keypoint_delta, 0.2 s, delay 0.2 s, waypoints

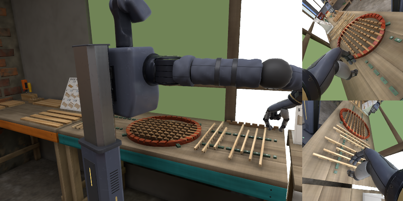R 526 354 874, 0 100 0, -73 0 69, 24, tips 15 27 124, 23 67 126, 6 67 126, -10 40 66, -21 39 59. L -129 356 1489, 0 100 0, -73 0 69, 24, tips 14 -27 124, 24 -66 126, 6 -66 125, -9 -40 66, -22 -39 59. Base. Camera 1269, -1 23 97, 100 4 0

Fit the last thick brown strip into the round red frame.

R499500498505501499498501505t500500500i500500500m500500500r500500499l501500499 L502500500495499503501499497t500500500i500499500m501500500r500500500l500500500 B500500593
